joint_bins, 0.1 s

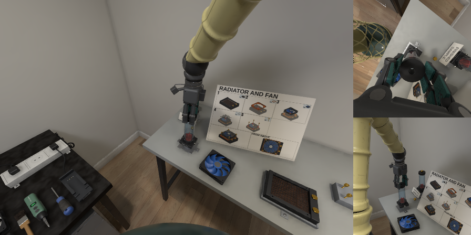R joints 161 -7 18 116 1 -44 123, 612 -34 203, 0 1 -100, 96 -27 -1, 53. Torso joints 579. Base. Camera 135 4 588, 77 4 -64, 5 -100 0

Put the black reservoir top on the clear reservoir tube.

131 120 122 128 142 126 155 99 127 128 128 128
